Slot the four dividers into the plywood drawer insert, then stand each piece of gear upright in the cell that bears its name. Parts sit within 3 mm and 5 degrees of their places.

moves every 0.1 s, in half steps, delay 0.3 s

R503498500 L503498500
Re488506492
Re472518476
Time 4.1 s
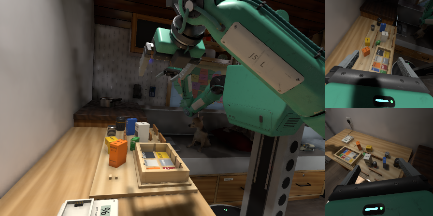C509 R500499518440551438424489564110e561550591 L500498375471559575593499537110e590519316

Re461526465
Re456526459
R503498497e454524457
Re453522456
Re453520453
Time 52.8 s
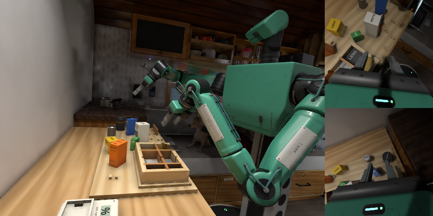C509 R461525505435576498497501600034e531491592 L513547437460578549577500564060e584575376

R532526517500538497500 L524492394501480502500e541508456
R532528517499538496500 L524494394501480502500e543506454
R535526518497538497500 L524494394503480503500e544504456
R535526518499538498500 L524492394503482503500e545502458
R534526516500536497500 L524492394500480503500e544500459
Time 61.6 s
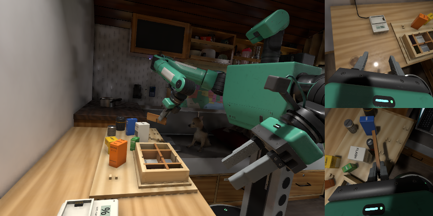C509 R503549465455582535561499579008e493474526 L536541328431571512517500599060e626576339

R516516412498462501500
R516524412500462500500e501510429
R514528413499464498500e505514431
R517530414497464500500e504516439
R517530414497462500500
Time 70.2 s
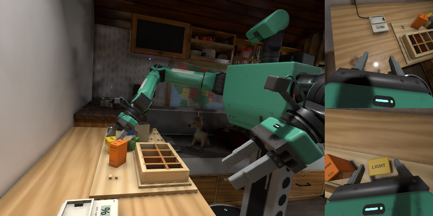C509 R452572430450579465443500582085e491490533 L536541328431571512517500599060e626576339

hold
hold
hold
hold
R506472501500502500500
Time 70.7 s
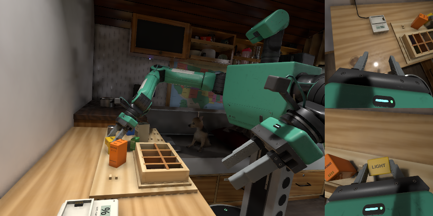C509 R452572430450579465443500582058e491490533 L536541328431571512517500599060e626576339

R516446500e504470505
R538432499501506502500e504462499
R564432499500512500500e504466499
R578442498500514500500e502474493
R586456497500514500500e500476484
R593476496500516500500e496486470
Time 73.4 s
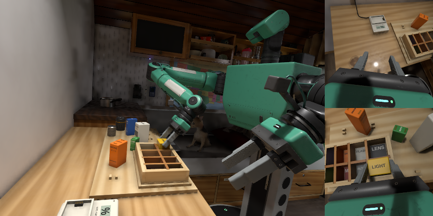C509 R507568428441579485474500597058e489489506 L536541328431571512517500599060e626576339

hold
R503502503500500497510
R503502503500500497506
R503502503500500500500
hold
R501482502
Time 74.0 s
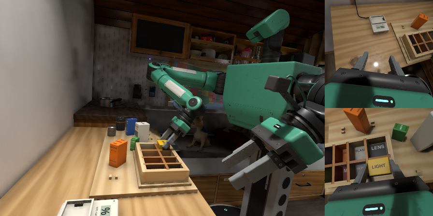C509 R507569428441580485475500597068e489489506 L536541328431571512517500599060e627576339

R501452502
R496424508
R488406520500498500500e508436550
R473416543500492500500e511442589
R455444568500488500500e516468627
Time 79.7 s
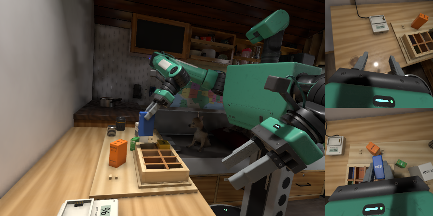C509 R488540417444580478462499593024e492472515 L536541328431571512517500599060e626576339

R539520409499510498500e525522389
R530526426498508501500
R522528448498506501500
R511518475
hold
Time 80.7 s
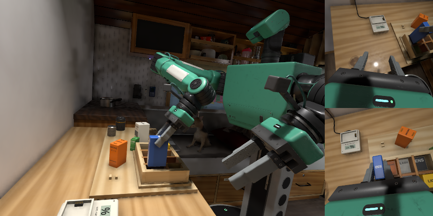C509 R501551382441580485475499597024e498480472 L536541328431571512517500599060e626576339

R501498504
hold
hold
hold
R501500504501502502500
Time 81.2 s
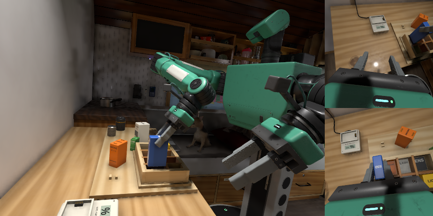C509 R501551382441580485475499597024e498480473 L536541328431571512517499599060e626576339

R499506506
R500526503
R500544503
R501546502
R501538502
R501518502
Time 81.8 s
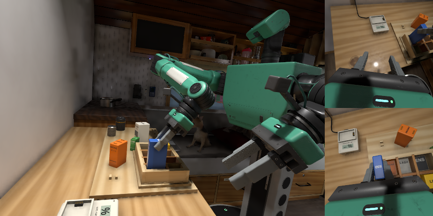C509 R500556383441579486476498597024e498481472 L536541328431571512517500599060e626576339

R501504504
hold
hold
R500500503500500500510
R500500503500500500506
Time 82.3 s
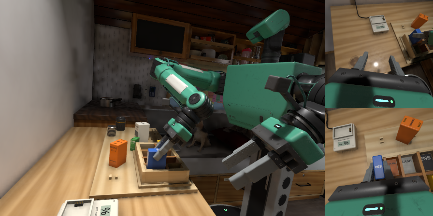C509 R500562383441579486476499597024e498487471 L536541328431571512517500599060e626576339

hold
R503498503
R503492503
R501468502
R500442503e502464506
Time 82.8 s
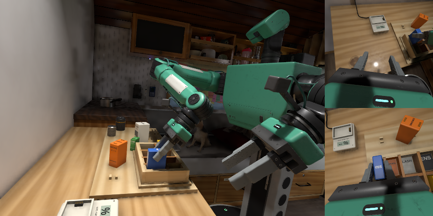C509 R500563383441579486476499597030e498487471 L536541328431571512517499599060e626576339

R501418504e503450510
R497404505500502500500e504448515
R477422516500514500500
R453450531500526503500
R438476541500532503500
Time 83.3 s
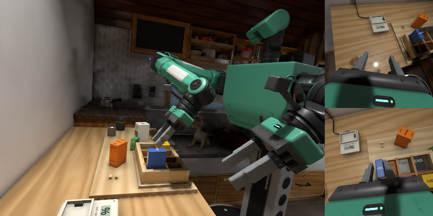C509 R500548383441579486476499597030e498479472 L536541328431571512517500599060e626576339

R435492543500534503540
R436502545500536503540
R436502545498536504540
R436500545499536506531
R438502544501534504500
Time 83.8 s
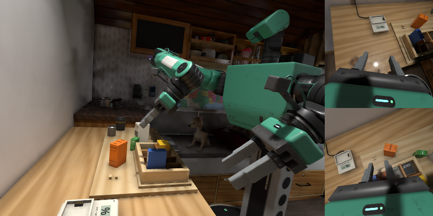C509 R486539392438578502502499600043e497474478 L536541328431571512517499599060e626576339

R444520539501530502500
R453540534500526503500e495528497
R472556520500516503500e497532490
R492554506e498532488
R503534503e500522490
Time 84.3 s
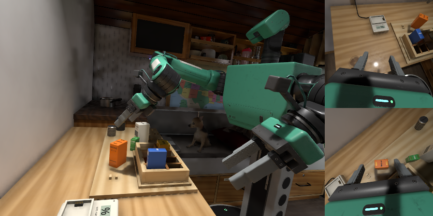C509 R469543403439576522533499594084e495477481 L536541328431571512517500599060e626576339

R503510503
hold
hold
R494530505
R488560507
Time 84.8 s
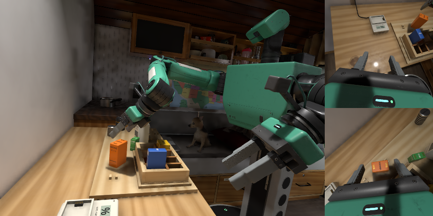C509 R467553404440576525537499593084e495483479 L536541328431571512517499599060e626576339

R488564507
R491550505500500500500
R495528504
hold
hold
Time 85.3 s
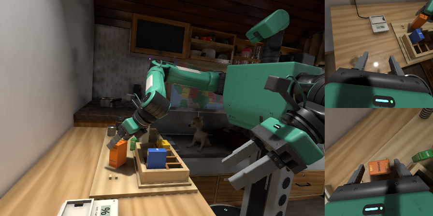C509 R465564405440576525538499593084e494489479 L536541328431571512517499599060e626576339

R503498503500500500462
hold
hold
hold
hold
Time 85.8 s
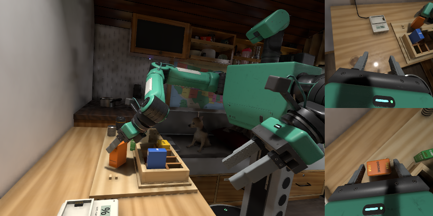C509 R464567405440576525538499593070e494491479 L536541328431571512517500599060e626576339

hold
R503470500500494500500
R506446498500486500500
R510448497500478500500
R517466496500468500500
R518476493498464501500
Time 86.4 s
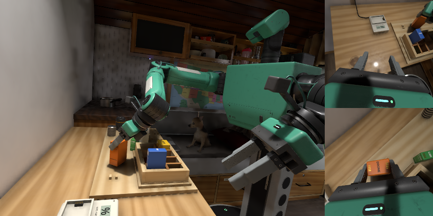C509 R464563405439576523534499594059e494490479 L536541328431571512517499599060e626576339

R516480492498464501500e496478527
R518484490500464500500e496482524
R519484492500464500500e496486527
R519484492500464500500e496488529
R519486495500466500500e496490529
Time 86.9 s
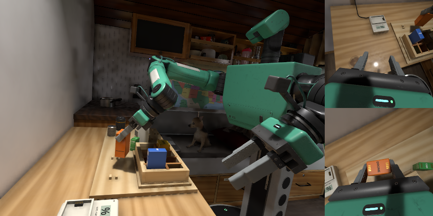C509 R469556403435576503504499600059e493482487 L536541328431571512517499599060e626576339

R519484492500466500500e496490529
R519484492500464500500e495494532
R521484493500464500500e497492531
R521486493498464501500e497494531
R522490492497464500500e497496531
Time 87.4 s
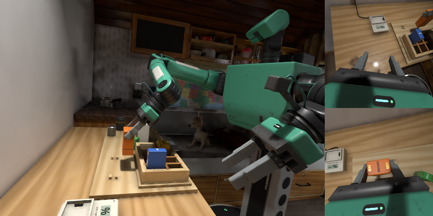C509 R474552400438576481470499595059e492478495 L536541328431571512517500599060e626576339

R523494494499464498500
R522494495500464500500
R523494494500464500500
R521496493500466500500
R522496495500466500500e501496520
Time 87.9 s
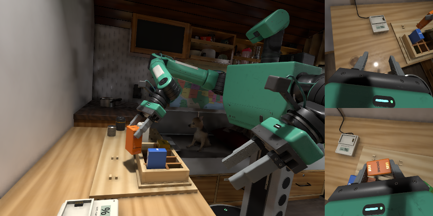C509 R479550397448576461439500579059e491477504 L536541328431571512517500599060e626576339

R525498495500464500500e501494520
R525496495498464501500e501494517
R525498495500464500500
R523498497500464500500
R522496495500464500500
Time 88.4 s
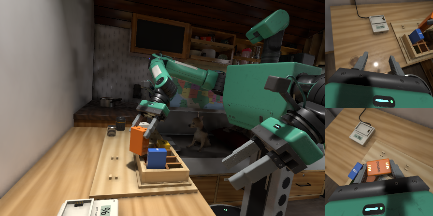C509 R485550395465576446416500554059e491476511 L536541328431571512517499599060e626576339

R525498495500464500500e504484502
R526498497500464500500
R526496497500464500500
R524496498500464500500
R524498498500464500500
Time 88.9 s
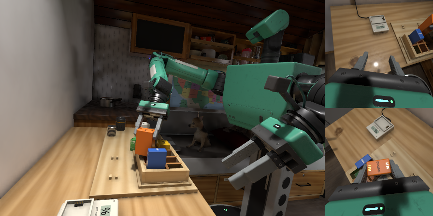C509 R492550393486576437403500522059e492473514 L536541328431571512517500599060e626576339

R524500498498464501500
R523502499498466501500
R521508501500470500500e492544499
R517514502500476500500e493538495
R511510501
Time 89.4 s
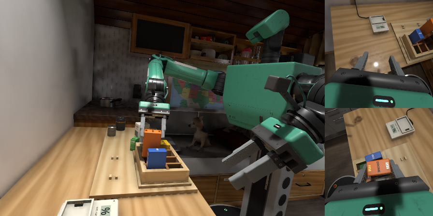C509 R498551392508576436401501488059e491476515 L536541328431571512517500599060e626576339

hold
hold
R501520502
R501544502500498500500
R501550502
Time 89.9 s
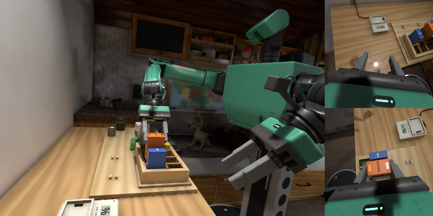C509 R501553392517576437403501475059e490483515 L536541328431571512517500599060e627576339

R501542502
R503522503
hold
hold
hold
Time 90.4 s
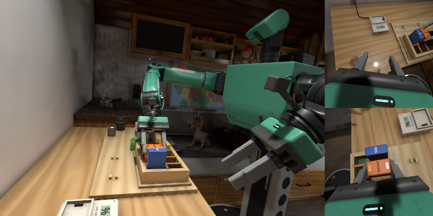C509 R501564391518576437403501474059e489489513 L536541328431571512517500599060e627576339

R501500502501500502510
R501500502501500502506
hold
hold
R501492502
R501466502
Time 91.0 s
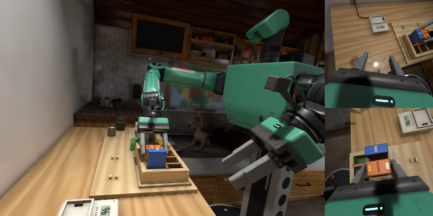C509 R501564391517577438403500474065e489489513 L536541328431571512517500599060e627576339

R501438504
R495416512498506501500
R486412527500512500500e510448534
R467438551500522500500e513450554
R449474573500532500500e516460570
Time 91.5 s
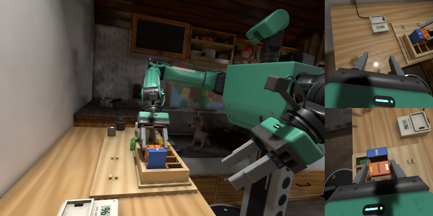C509 R501557392517577438403500474065e489486514 L536541328431571512517499599060e627576339

R442492584500536500500
R441496585502538499500
R441498585502538499500
R442498584500536500506e523484566
R441498585501538502500e524490561
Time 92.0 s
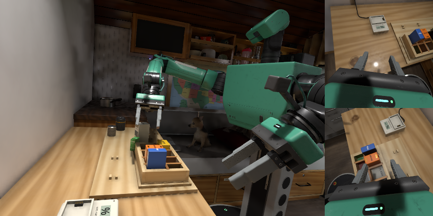C509 R490544407501577436400500498065e493473531 L536541328431571512517500599060e626576339

R442498587503538500500e523500559
R442500587502538499500e521520563
R442500587502538499500e521534563
R443500588503538500500
R442498587503538500500
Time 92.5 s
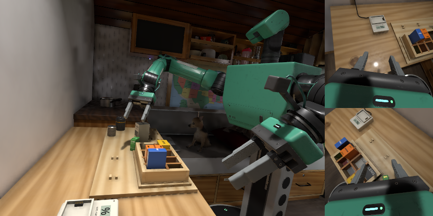C509 R473544430479577440406500534071e500470550 L536541328431571512517499599060e626576339

R442498587502538499500
R443498588502538499500e524510542
R446498589500538500500e522506533
R445498587501538502500
R445502587503538500500e517528530
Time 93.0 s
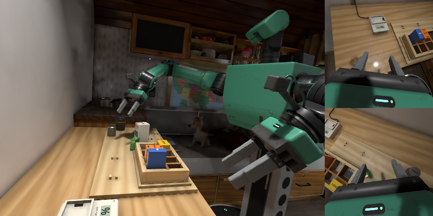C509 R457545454460578452424501565071e507478566 L536541328431571512517500599060e626576339

R449510583502536499500
R466534556502524499500
R485548526500510500500
R496536508500504500500
hold
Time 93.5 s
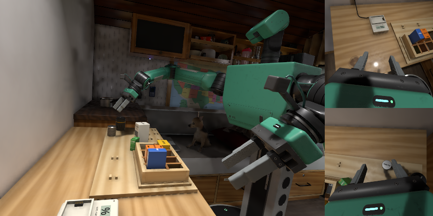C509 R442546478446579470452500587071e513483576 L536541328431571512517500599060e626576339

hold
hold
hold
hold
R503498497
